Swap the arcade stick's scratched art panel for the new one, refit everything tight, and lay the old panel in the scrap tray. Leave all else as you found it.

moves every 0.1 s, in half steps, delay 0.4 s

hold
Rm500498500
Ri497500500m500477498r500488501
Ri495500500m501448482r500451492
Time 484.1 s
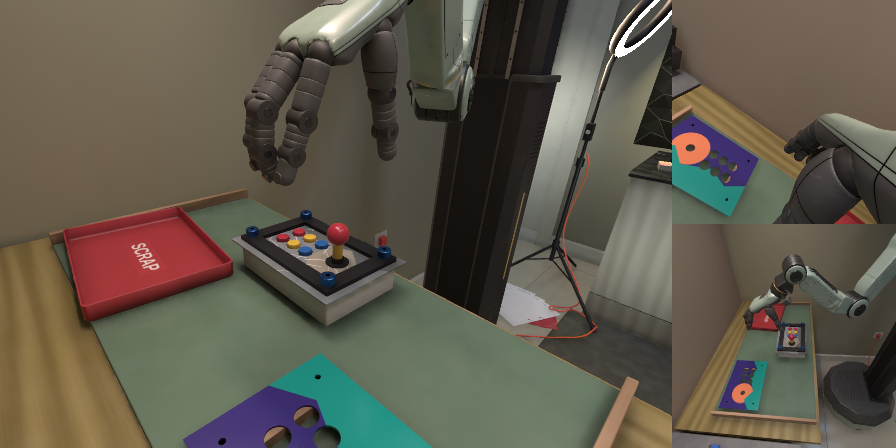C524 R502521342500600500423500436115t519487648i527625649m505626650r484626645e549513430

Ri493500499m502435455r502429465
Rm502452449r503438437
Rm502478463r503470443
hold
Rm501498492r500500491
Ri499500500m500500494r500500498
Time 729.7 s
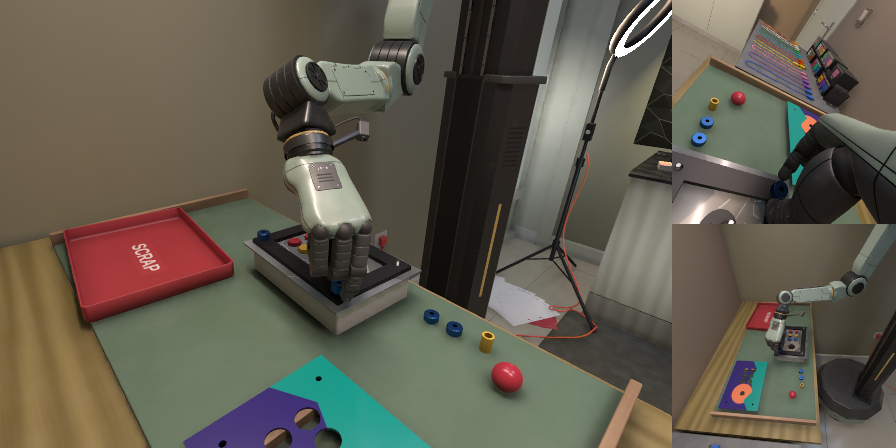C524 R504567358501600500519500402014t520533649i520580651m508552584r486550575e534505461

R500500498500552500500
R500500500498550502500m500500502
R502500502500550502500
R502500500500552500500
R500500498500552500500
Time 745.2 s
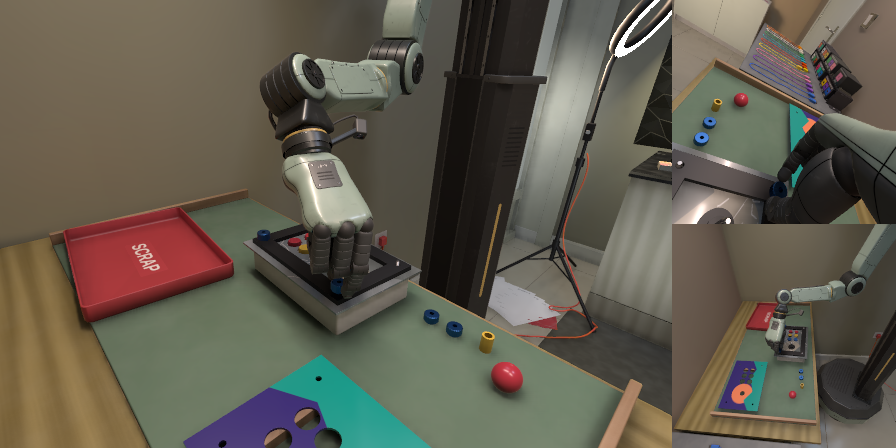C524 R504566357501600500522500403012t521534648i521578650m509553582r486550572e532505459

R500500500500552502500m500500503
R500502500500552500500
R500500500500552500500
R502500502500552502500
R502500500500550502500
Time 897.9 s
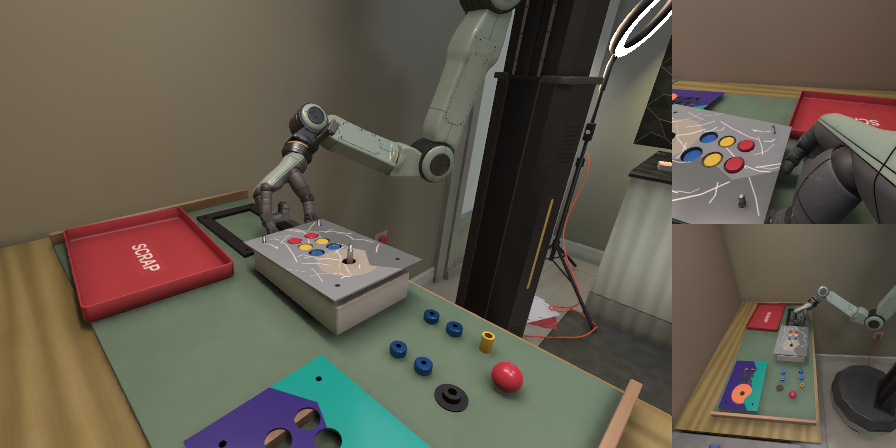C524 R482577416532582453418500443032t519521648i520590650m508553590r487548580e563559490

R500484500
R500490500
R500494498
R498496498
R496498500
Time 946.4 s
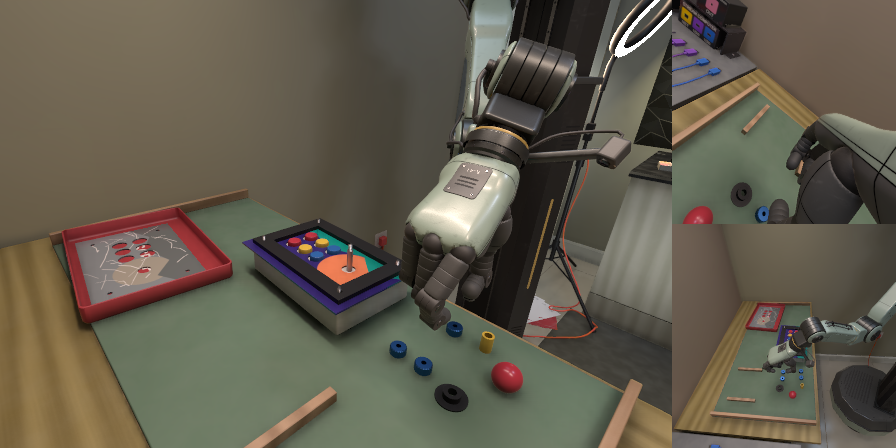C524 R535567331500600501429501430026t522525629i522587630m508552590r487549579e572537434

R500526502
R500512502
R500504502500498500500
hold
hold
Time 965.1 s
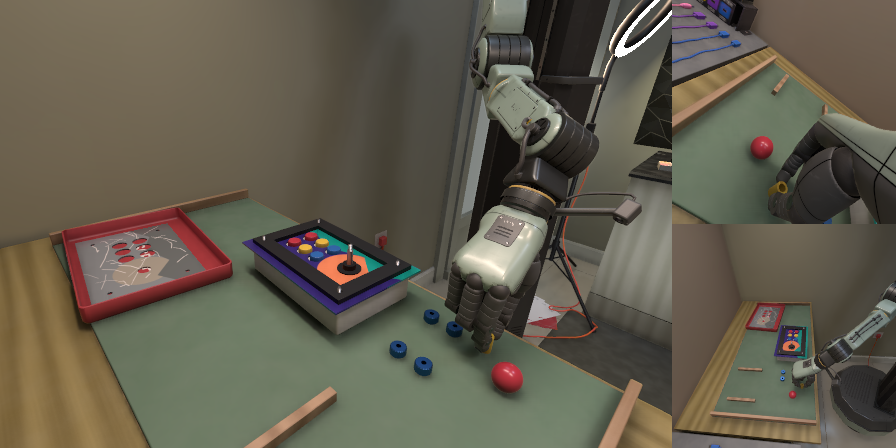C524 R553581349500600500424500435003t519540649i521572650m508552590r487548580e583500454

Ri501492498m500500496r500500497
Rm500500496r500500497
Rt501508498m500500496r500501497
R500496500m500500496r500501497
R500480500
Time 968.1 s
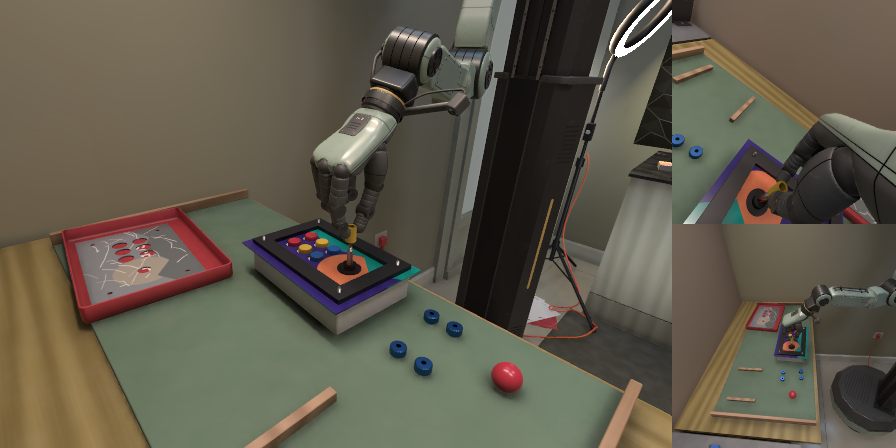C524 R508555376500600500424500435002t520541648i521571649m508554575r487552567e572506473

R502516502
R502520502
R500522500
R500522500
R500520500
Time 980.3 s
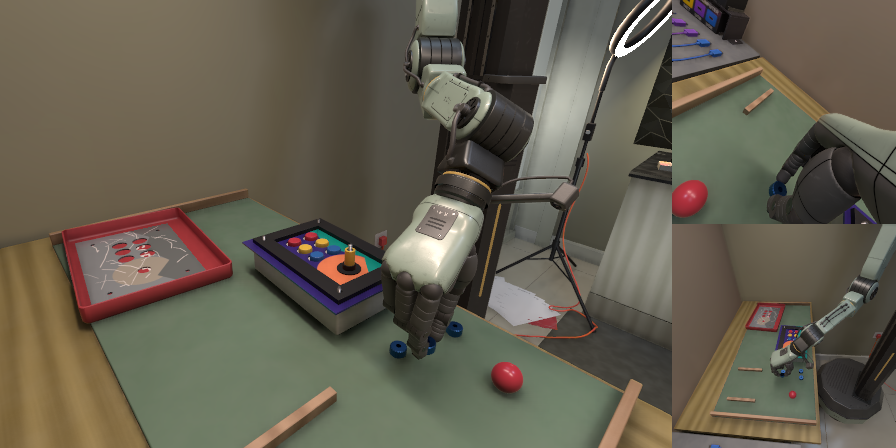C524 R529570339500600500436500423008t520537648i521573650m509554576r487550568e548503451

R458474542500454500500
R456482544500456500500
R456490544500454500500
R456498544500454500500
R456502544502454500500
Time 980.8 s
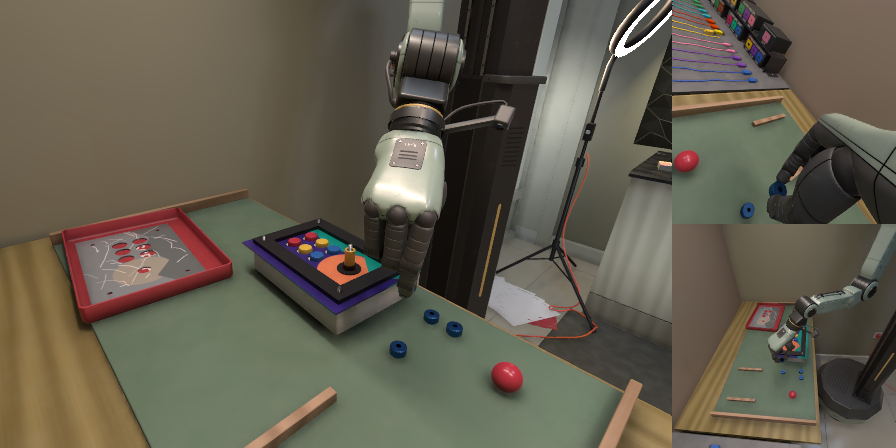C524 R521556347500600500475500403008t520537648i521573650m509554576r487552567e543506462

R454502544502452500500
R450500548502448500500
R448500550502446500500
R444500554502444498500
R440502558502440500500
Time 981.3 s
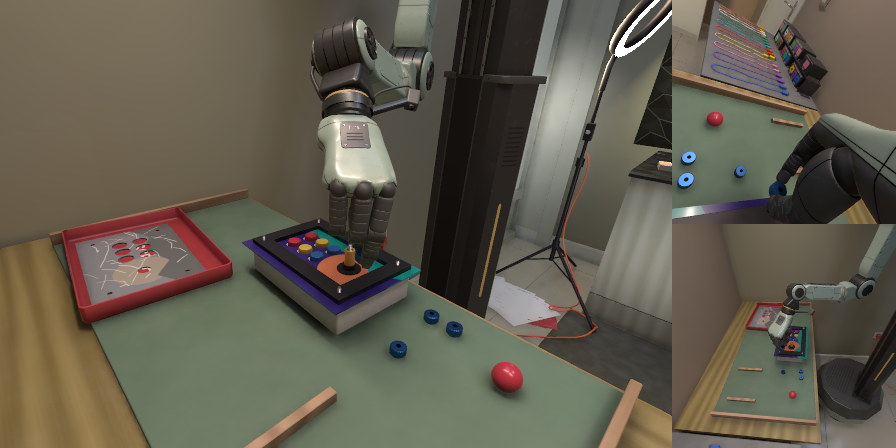C524 R508555360500600499519500402008t520537648i521573650m509554576r487552567e537507465

R434502564502436500500
R427500571504434500500
R423502575504436500500
R421506577504440500500
R432514567504450500500
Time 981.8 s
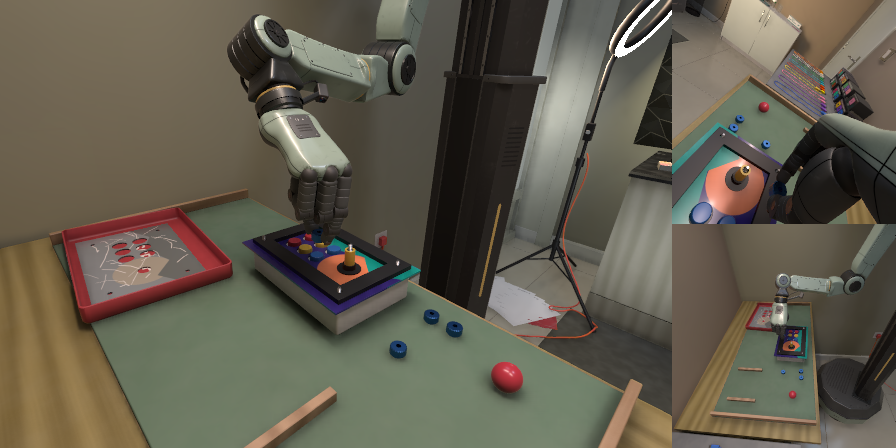C524 R492555375500600499569499428008t520537648i521573650m509554576r487552567e524503459

R450522550504460502500
R469526531504468502500
R485524515504476502500
R494522506502482502500
R498518502502486502500
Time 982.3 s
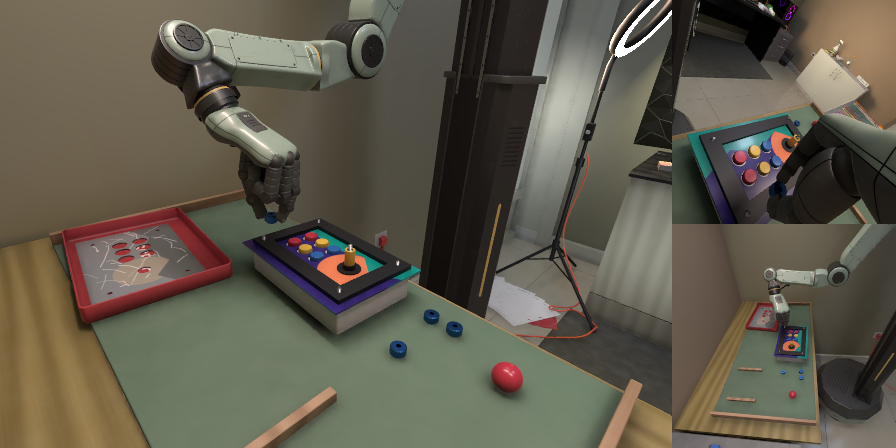C524 R473558394500600498596499471008t520537648i521573650m509554576r487552567e508495454

R500512500502490500500
hold
R500500500
hold
hold
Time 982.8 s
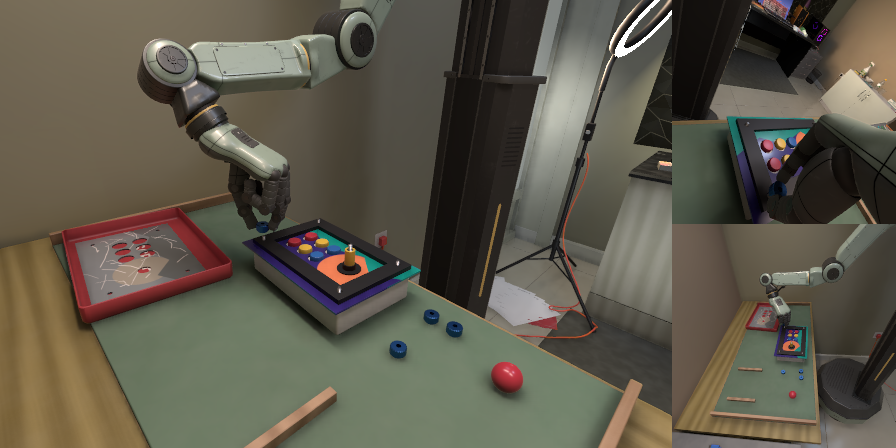C524 R471563396501600500599499488008t520537648i521573650m509554576r487552567e504491450

R502502500
R502508500500496500500
R500510500500494500500
R500508500
R500506502500498502500
R500504502
R500502500
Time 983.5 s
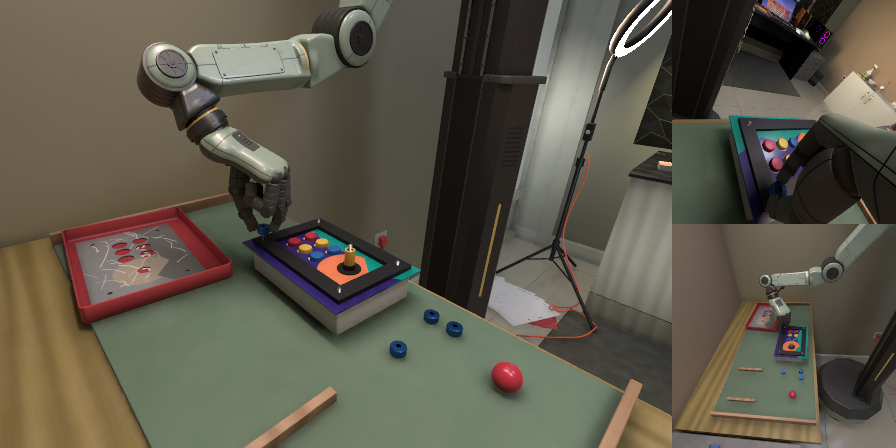C524 R471565396500600500600500490008t520537648i521573650m509554576r487552567e503491449

hold
hold
R500500500500506500500
R500500500500512500500
R500500500500522500500
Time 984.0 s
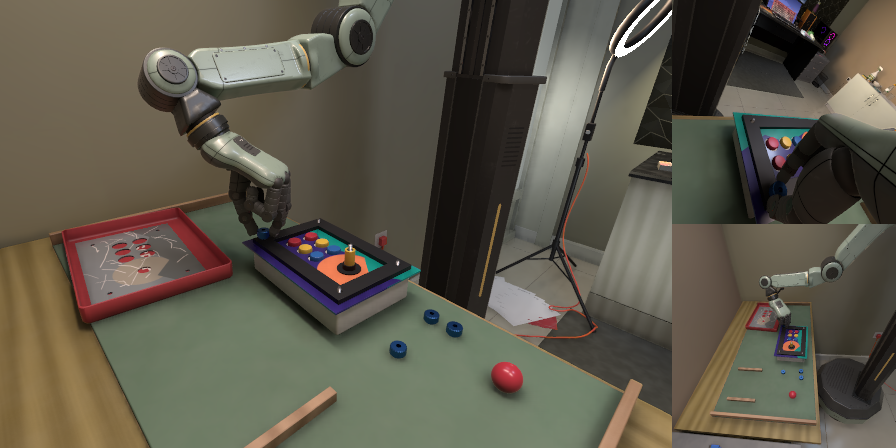C524 R471566396500600500600500492008t520537648i521573650m509554576r487552567e504491449

R498500500500530500500
R498500500500540500500
R500500500500550500500
R500502500498558500500
R498502502498564500500
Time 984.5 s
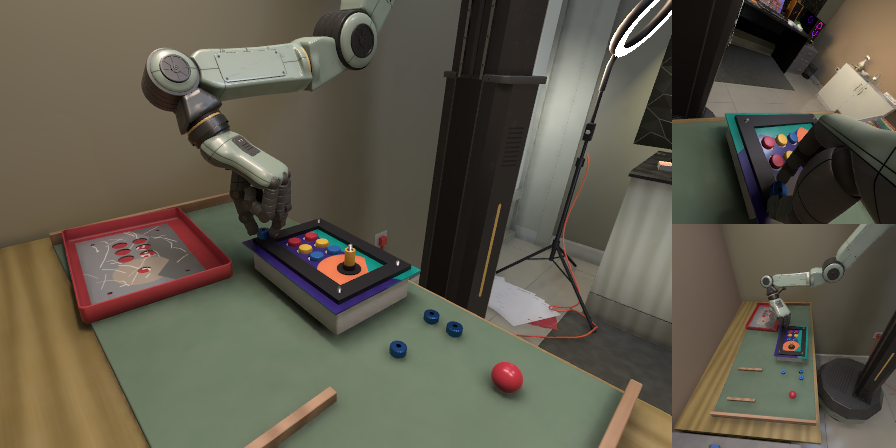C524 R471566396500600500597500476008t519537648i521573650m509554576r487552567e505493452

R500500502500566500500
R500500500500566502500
R498502500500566502500
R498502502498566500500t503508498i501490496
R500500502498566502500
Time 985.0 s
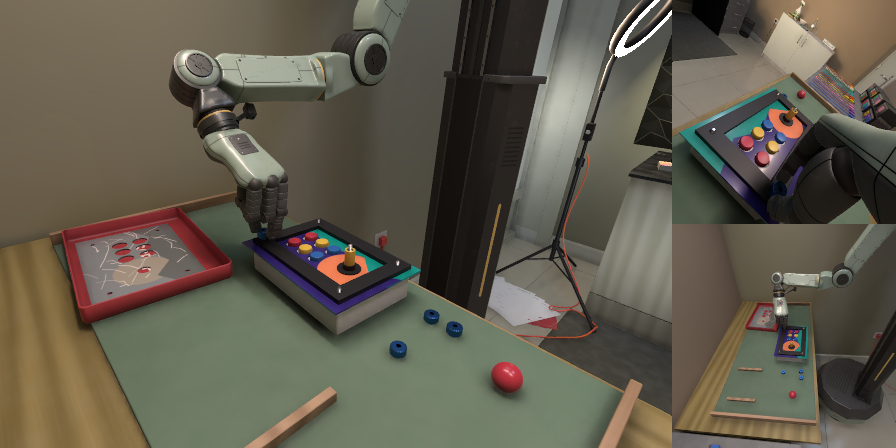C524 R471566396501600501564500423008t519537648i521573650m509554576r487552567e516502464

R500500502500566502500
R500502502500566502500
R500500502500564502500
R500500502500560502500
R500500500500558500500
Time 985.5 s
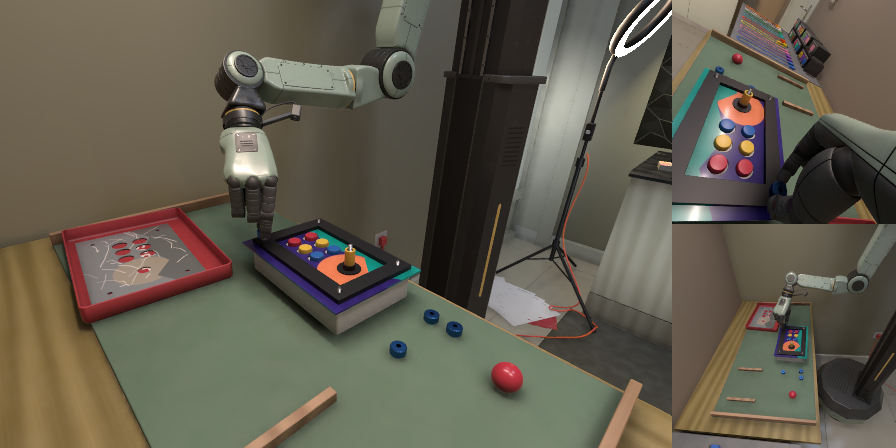C524 R471566396501600500512500401007t519537648i521573650m509554576r487552567e532508476

R500500502500556500500
R502500502500554502500
R502500500502552502500
R500500502502550502500
R500500502500550502500
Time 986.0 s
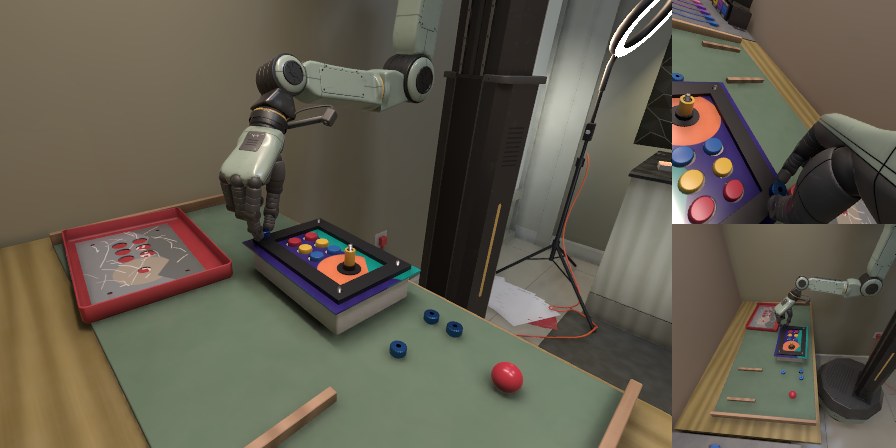C524 R471566396501600500455500411007t519537648i521573650m509554576r487552567e543510483

R502500500500550502500
R502500500502550500500
R500500500502552500500
R500500500502556500500
R502500500500560500500
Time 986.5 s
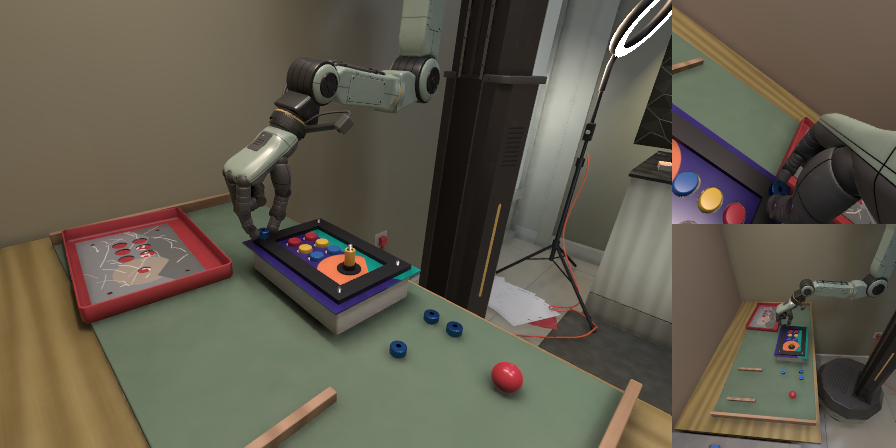C524 R471566396500600499418500443007t519537648i521573650m509554576r487552567e546510485

R502500500500562500500
R500500500502564500500
R500500500502566500500
R502500500502566500500t503509498i501491498
R502500500502566498500
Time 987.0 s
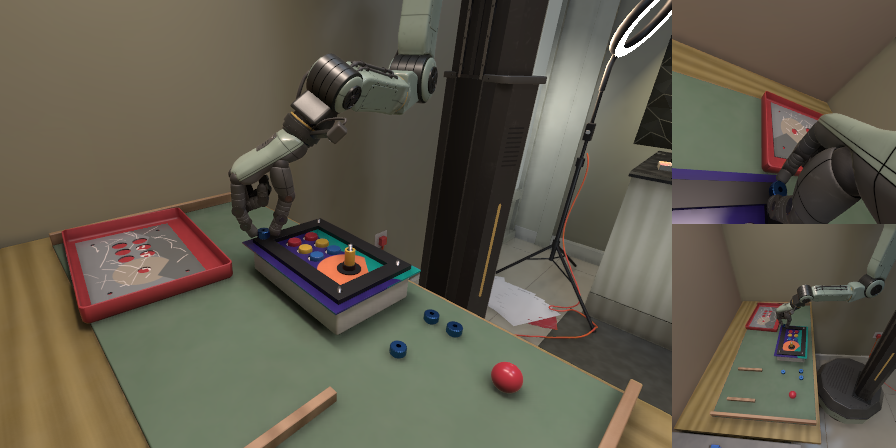C524 R471566396500600499400500501007t519537648i521573649m509554576r487552567e543509478

R500500500502566498500
R500500498502566498500
R500500498500560498500
R500500500500548498500
R500500500502532498500
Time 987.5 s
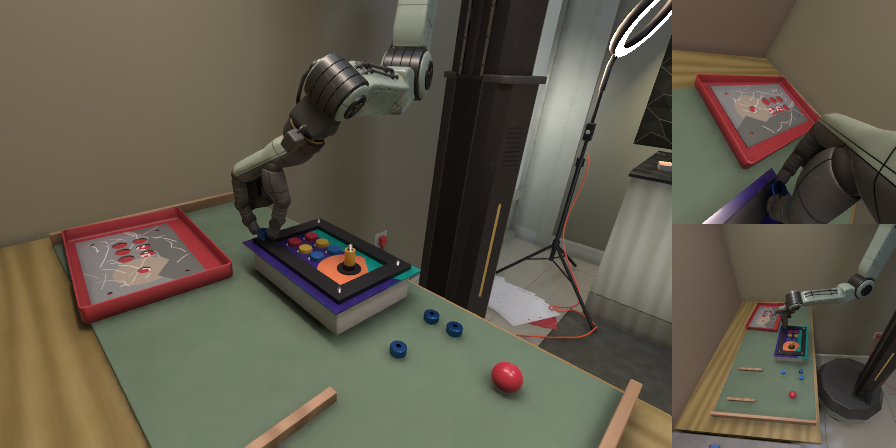C524 R471566396499600500420500561008t520537648i521573650m509554576r487552567e536506461

R500500498502514498500
hold
R500500500
hold
Rt502504499i501495499
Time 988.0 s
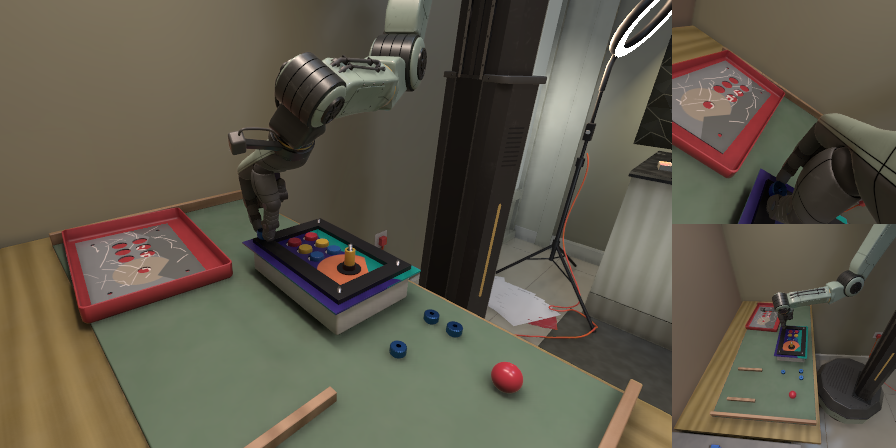C524 R471566396500600500444499583007t520537648i521573650m509554576r487552567e530501450

Rt499500500i500500501
R500500500500496500500t500499500i500501500
R500500500500494500500
R500500500500486500500t501499500i500501499
R500500498500476500500
R502500500498460500500t500495500i499505500m500500501r500500501
R502500500498440500500i499507500m500501504r500498505
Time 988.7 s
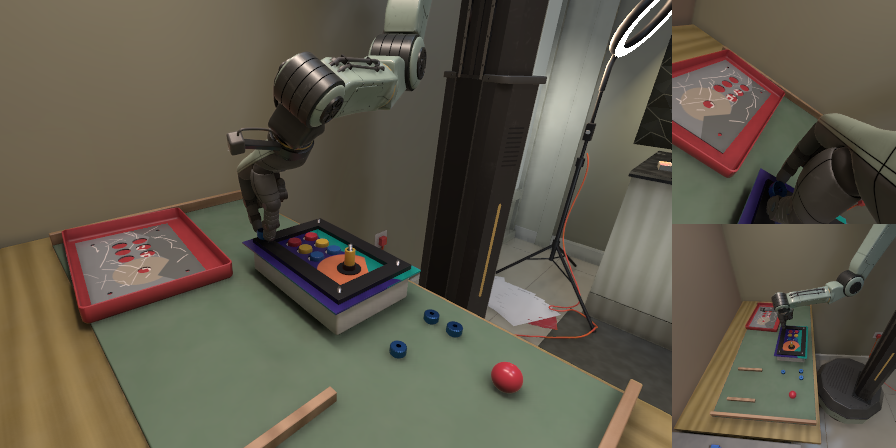C524 R471566396500600500441500581010t519535648i521574650m509554576r487552567e530501450

R502500502500428500500t500497500i499506500m500499505r500497508
R500500502500422500500i500502500m499499509r500497508
R498500502498420502500m499499506r500499506
R500500502498426502500i500499500m499501505r500500504
R500500502498434500500m500500503r500500503
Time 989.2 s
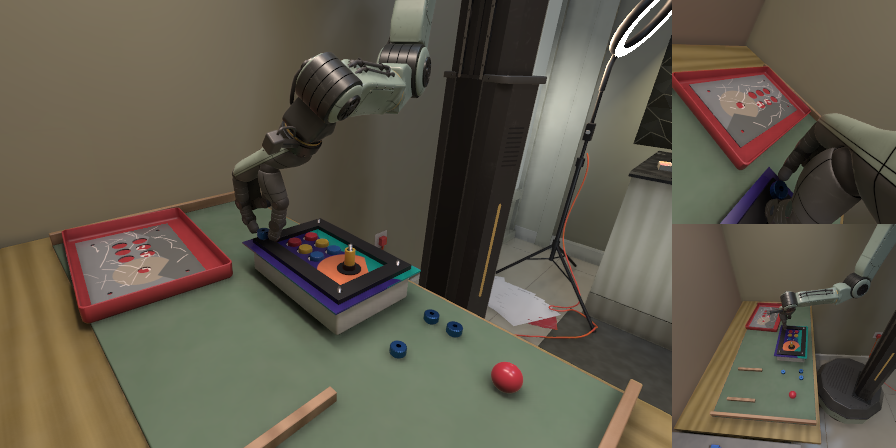C524 R471566396501600500411500547018t519531648i520581650m509554579r487550572e537506463

R500502500498436500500m500500503
R500502500498438500500
R500500500498444500500m500500502
R498500500498448500500m500500502
R500500502498450500500
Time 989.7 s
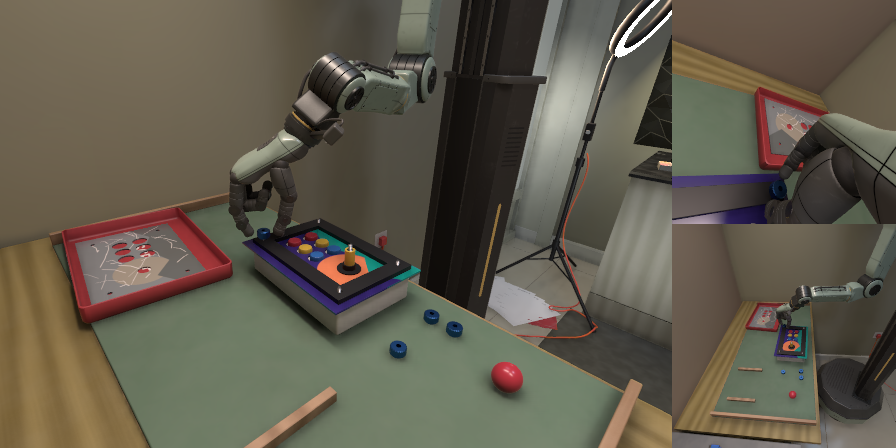C524 R471566396500600501402500479017t519531648i520581650m508553587r487548579e544510480

R500500502498450500500
R500500500500450500500
R500500500500452500500
R498500500500452500500
R498500500500450500500
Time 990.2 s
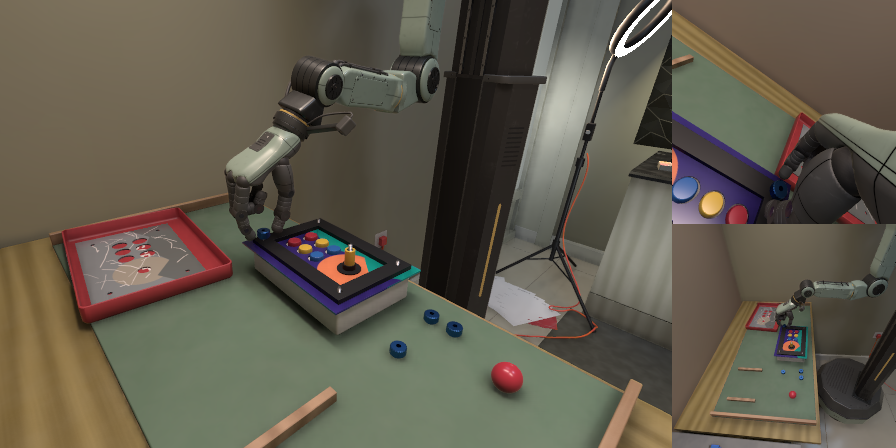C524 R471566396500600500425500433017t520531648i520581650m508552590r487548579e546510485

R500500500500446500500
R500500500500444500500
R500500500500442498500
R500502502500440498500
R498502502500432500500
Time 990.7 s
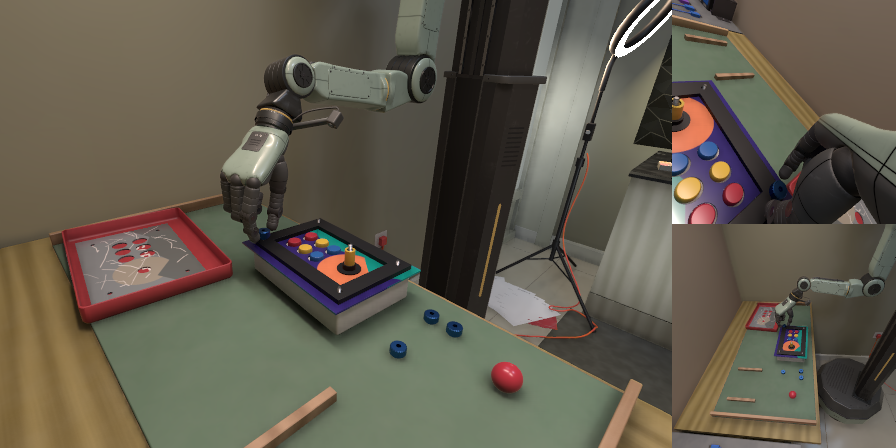C524 R471566396500600500466500406017t520531648i520581650m508552590r487548579e542510482

R500500500502426500500
R500498500502422498500
R500500500502416498500
R498500500502412500500
R498500500502410500500
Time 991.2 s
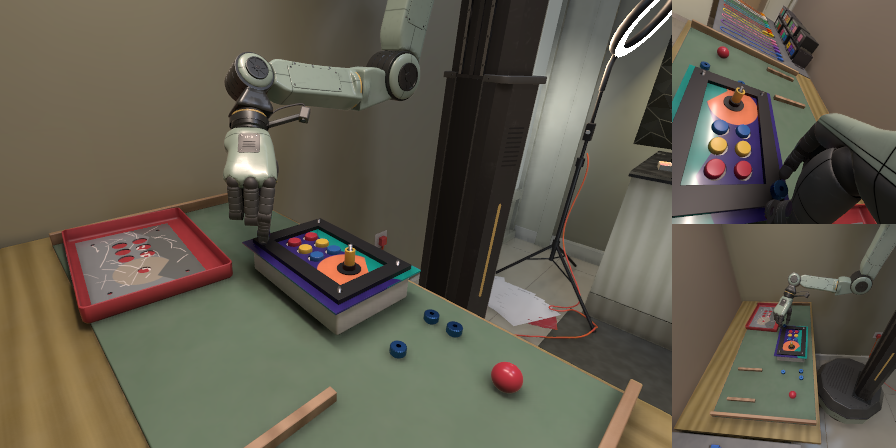C524 R471566396499600500534500406017t520531648i520581650m508552590r487548579e529507474

R500500500502410498500
R500500500502418498500
R502498500502428500500
R502498500502452500500
R500498500502480500500
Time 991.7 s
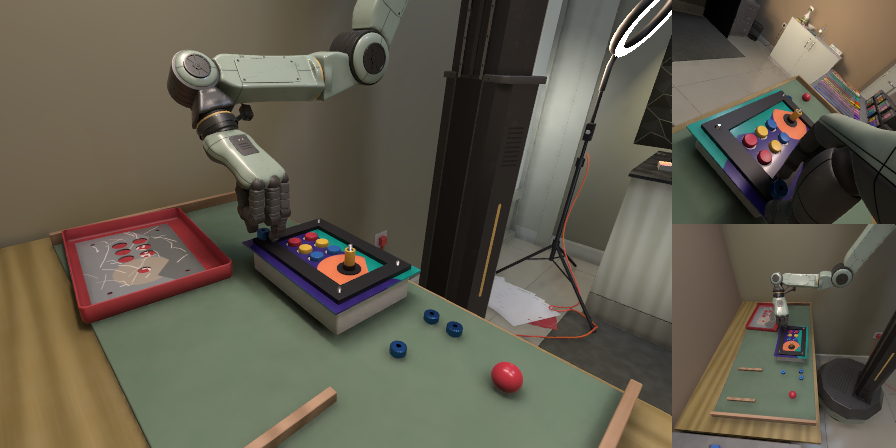C524 R471566396500600499590500456017t520531648i520581650m508552590r487548579e509497457

hold
hold
hold
Rt500503500i500496500
Rt500504500i500495500
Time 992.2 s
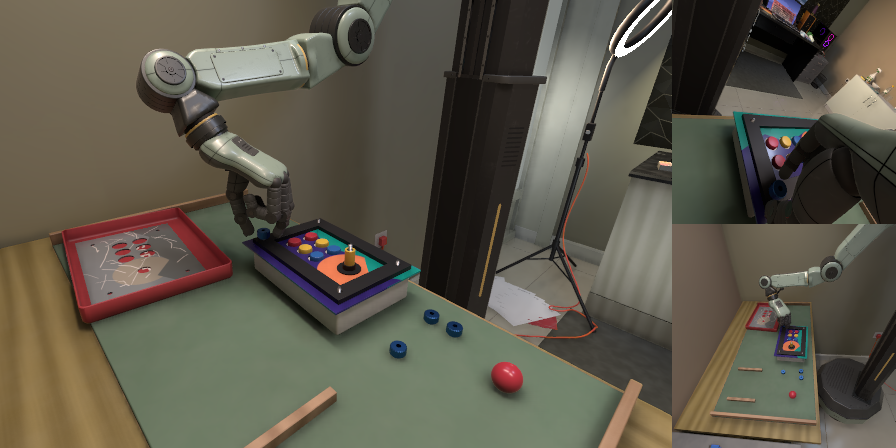C524 R471566396500600499600499492017t520531648i520581650m508552590r487548579e503490449

R500502500500504502500t500504500i501495500
R500500500500506502500t500504500i501494500
R502500502500508500500t500503500i501495500
R500500502500512500500t500503500i500494500
R500500500500522500500t500499500i500498499
R500500500500530500500t501504499i501494498m500500499r500500499
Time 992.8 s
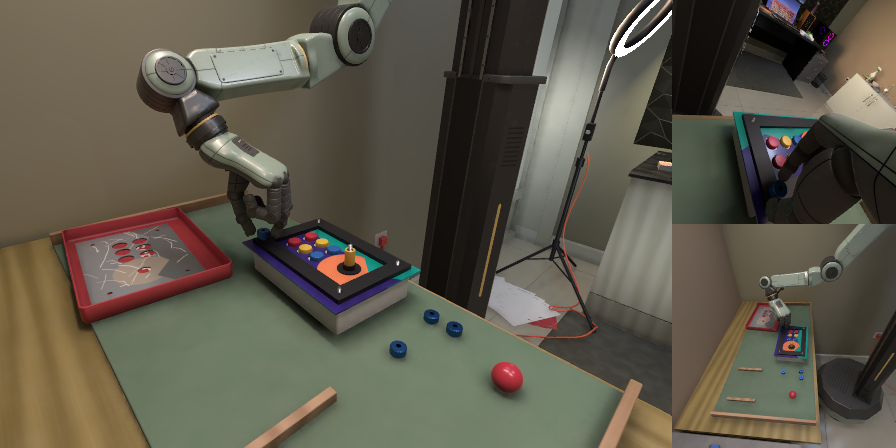C524 R471566396500600500599500490011t520535648i521577650m508553590r487548579e504491449

R498500502500540500500t501509497i501490496m500499496r500500496
R498500500500550500500t501511497i501489497
R500500500500558500500t502511497i502488496m500500496r500500496
R498500500498564500500t502509498i502489497m500500496r500500497
R498500500498566500500t501508498i501491497m500500496r500500497
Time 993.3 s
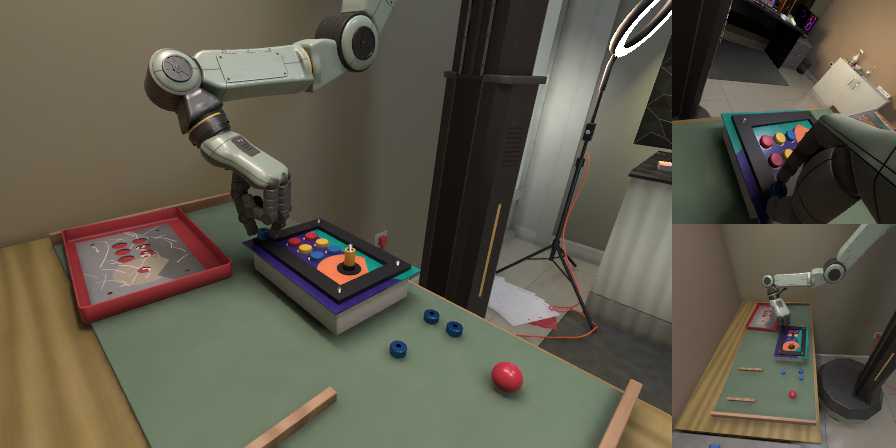C524 R471566396500600500595500470008t519536648i521574650m508553589r487548579e507495455

R498500500500566500500t501509498i501490497m500500496r500500497
R500500500500564502500t501510497i501488496m500500496r500501497
R500500502498564502500t501511497m500500496r500501497
R500500502498566500500m500500496r500501497
R500500500500566500500
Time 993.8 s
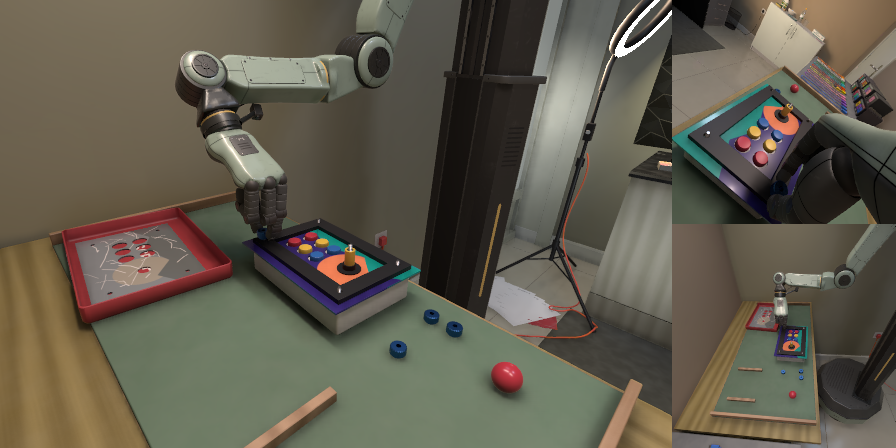C524 R471566396501600501557500418006t520537648i521573650m508552582r487549573e519503467

R500500500500564502500m500501498r500501498
R500500502500564502500
R498500502500562502500
R498500502500558502500m500501499r499501499
R500500502500554500500
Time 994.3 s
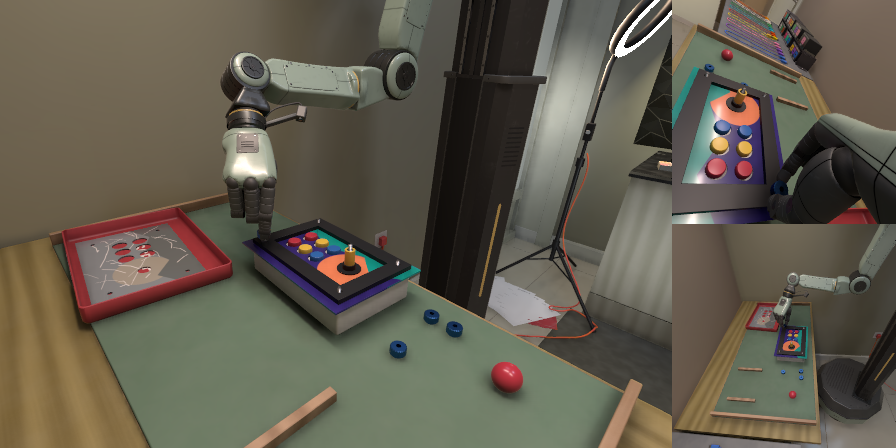C524 R471566396501600500504500400006t519538648i521573650m508552577r487550569e535509478

R500500502500552500500
R500500502500552502500
R500500502502550502500
R500500502502550500500
R500500502500550500500
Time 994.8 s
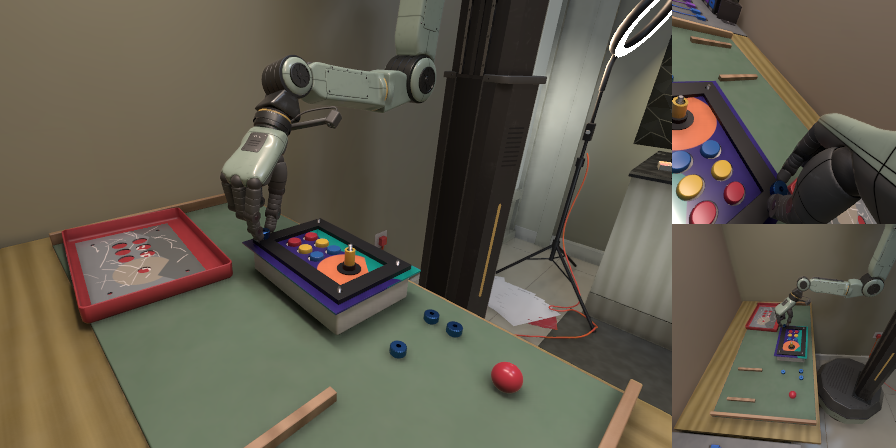C524 R471566396501600500449500414007t520538648i521573650m508554576r486551567e545510484

R500500502500550500500
R500500502500552500500
R500500502502556500500
R500500502502560500500
R500500500502562500500
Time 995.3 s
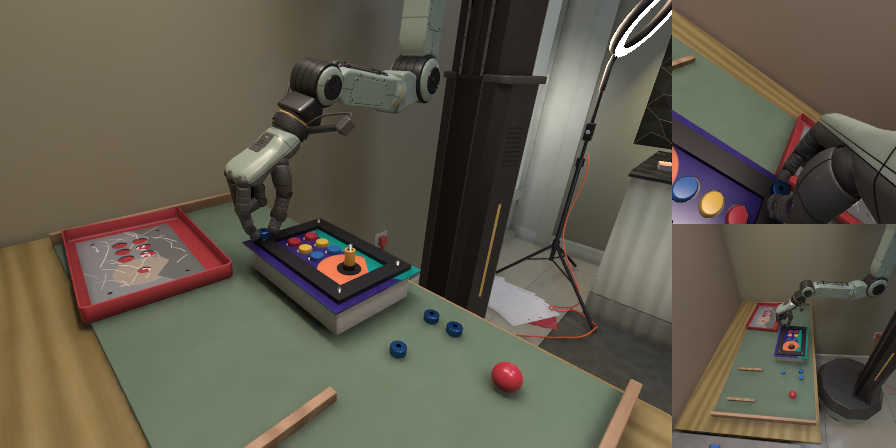C524 R471566396500600500415500448007t520538648i521573650m508554576r486551567e546510484

R500500500500564500500
R500500502500566500500
R500500502502566500500
R500500500502566498500
R500500500500564498500
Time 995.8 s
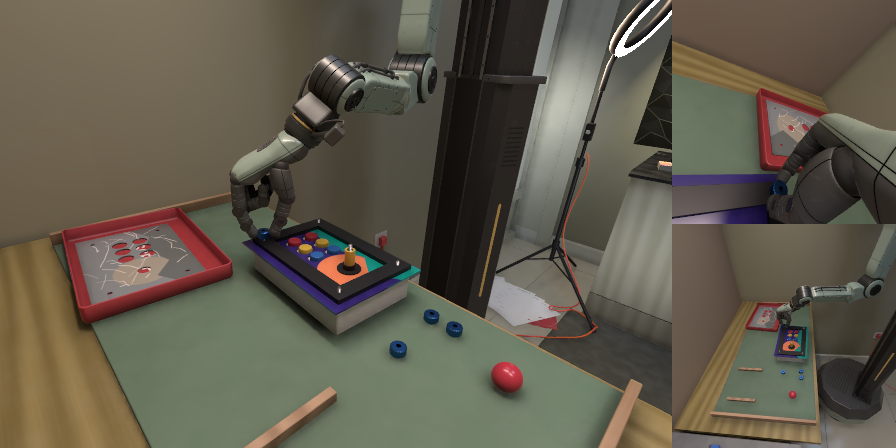C524 R471566396500600500400500502007t520538648i521573650m508554576r486551567e542509474

R502500500500564500500
R502498500502558500500
R500498500502548498500
R500500500500532498500t501509498i502490498
Rt500508498i501491498
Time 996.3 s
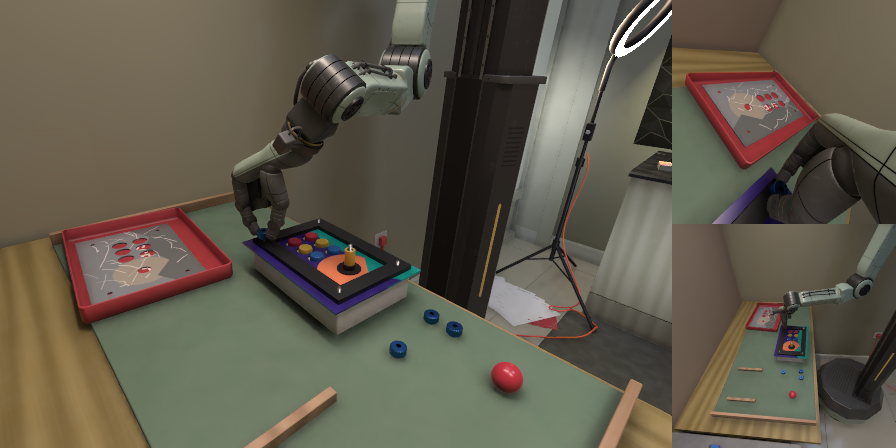C524 R471566396500600499421500561007t520538648i521573650m508554576r486551567e534504457

Rt501506498i501492498
Rt501508498i501491497
Rt501509498i502490497
Rt500505499i501495499
R502498500500498500500t499500500i500501500
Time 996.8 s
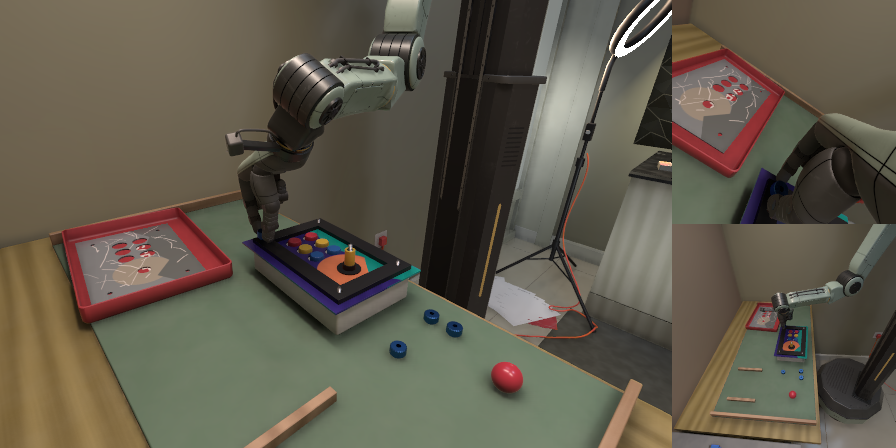C524 R471566396500600500444500583007t519537648i521573650m508554576r486551567e530501450

R502500500500492500500t500499500
R500500500500482500500
R500500500500468500500t500499500i500501500
R500500500500448500500t500499500
R500500500500432500500t500497500i499503500
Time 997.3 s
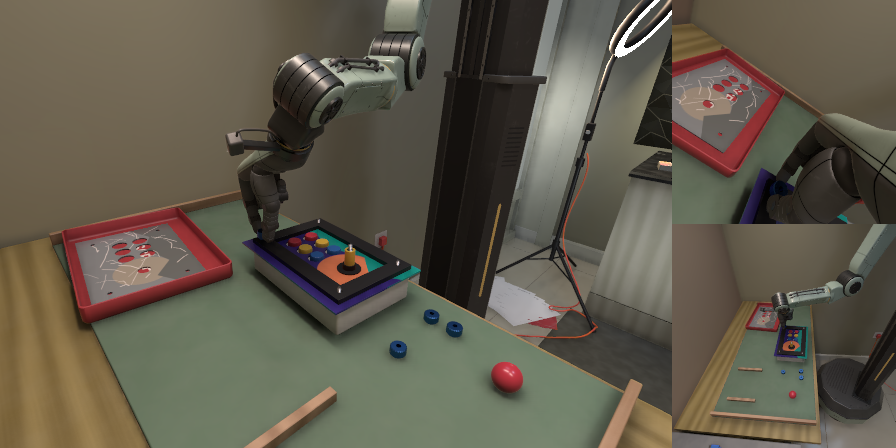C524 R471566396500600500441500581009t520536648i521575650m508554576r486551567e531501451

R502500502498424500500t500498500
R500500502498420500500t500499500
R500500502498424502500i500502500m500500502r500498504
R500500500498432502500m500498508r501497507
R500500500498434500500m500499506r501497508
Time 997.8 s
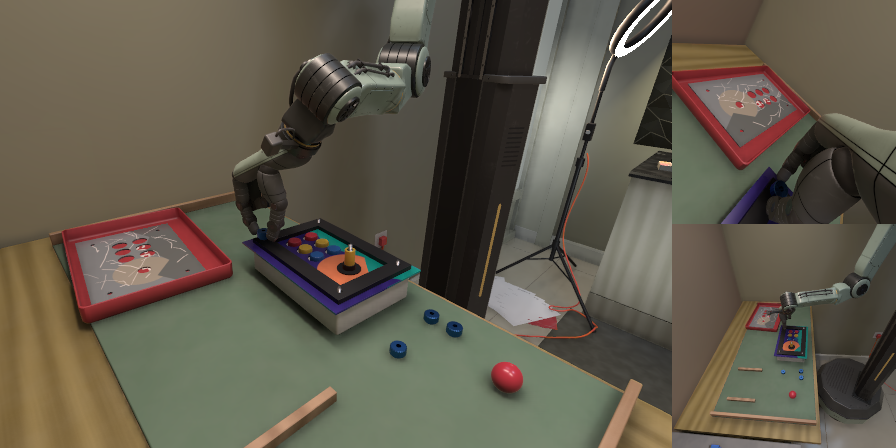C524 R471566396501600501412500547012t519534648i521577650m508554576r486551567e538507465

R500500500498438500500m500499509r501499507
R498500500498444500500m500500506r500500506
R498500500498448500500m500500506
R500500500498450500500
R500500502498450500500m500500502
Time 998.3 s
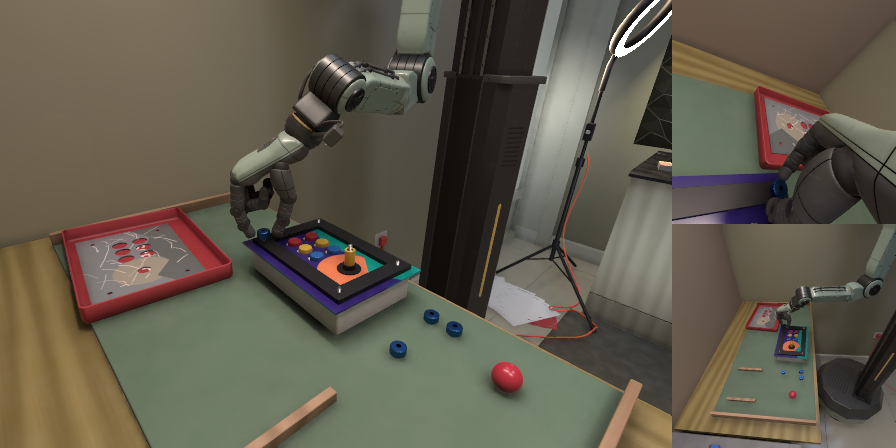C524 R471566396501600501402501480013t519534648i521580650m508553582r487548574e544510481

R500500500498450500500
R500500500500450500500
R500500500500450500500
R500500500500450500500
R500500500500448500500
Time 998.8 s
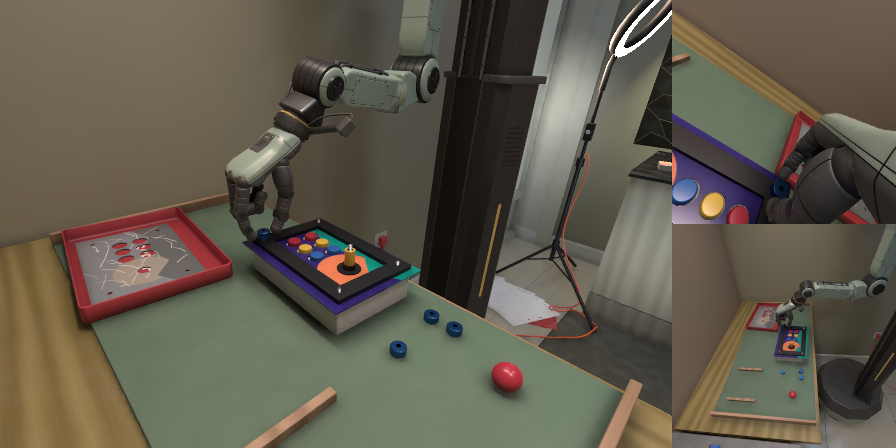C524 R471566396500600500424500435013t519534648i521580650m508552589r487548579e546510485

R498500500500446500500
R498500502500444498500
R500500500500444498500
R500500500500438500500
R500500500500430500500
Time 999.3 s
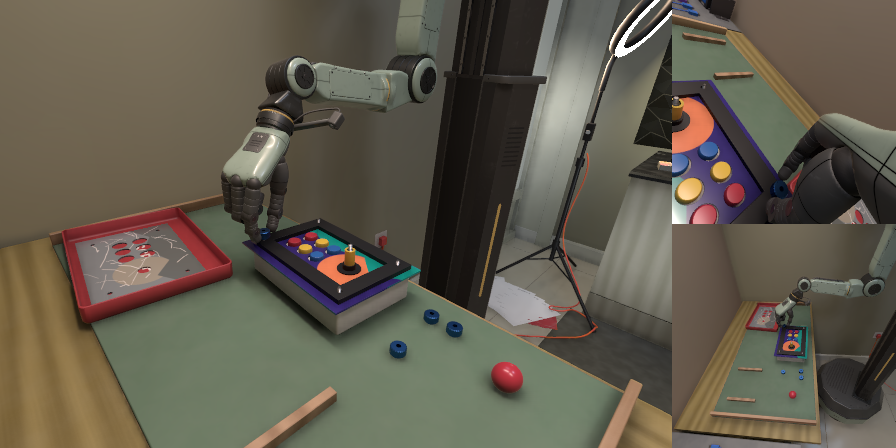C524 R471566396499600500469500405013t519534648i521580650m508552589r487548579e542510482

R498500500500426498500
R498500500502422498500
R500500500502416500500
R500500500502412500500
R500500500502410500500
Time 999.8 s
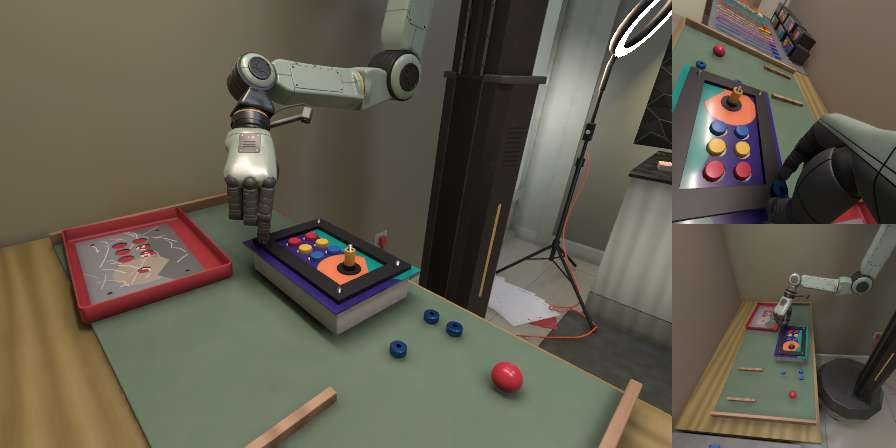C524 R471566396499600499524500403013t519534648i521580650m508552589r487548579e527507473

R500500500502410500500
R500498500504418500500
R500498500504432500500
R500500502502460500500
R502500502
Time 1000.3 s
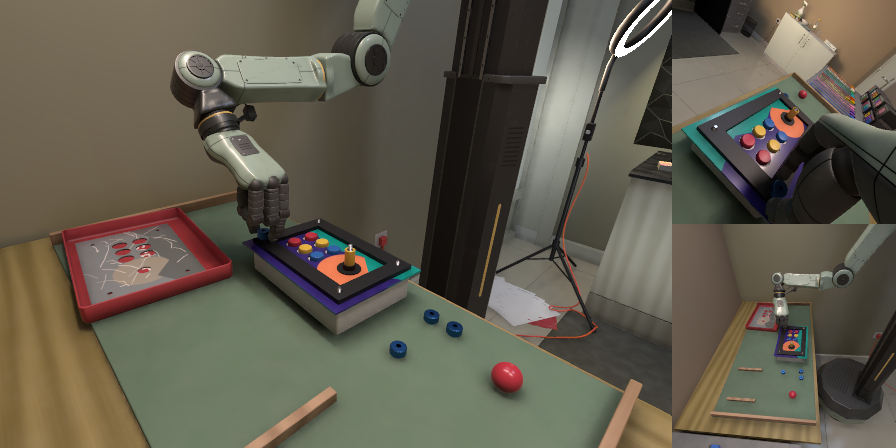C524 R471566396499600499588500452013t519534648i521580650m508552589r487548579e508496456

R502498502502498500500
hold
Ri500498500
Rt500504501i500494500
R500502500500502500500
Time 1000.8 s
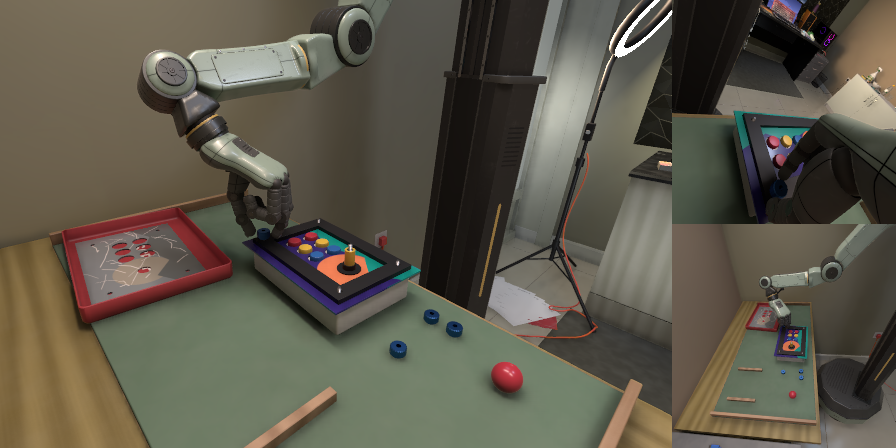C524 R471566396500600500600500492013t519534648i521580650m508552589r487548579e503490449

R500500500500504500500t500504500i501494500
R500500500500504500500i500499500
R500500500500508500500t500505498i501494498
R500500502500512500500t501510497i502489496m500500497r500500497
R500500502500520500500t501514496i502486495m500500496r500500496
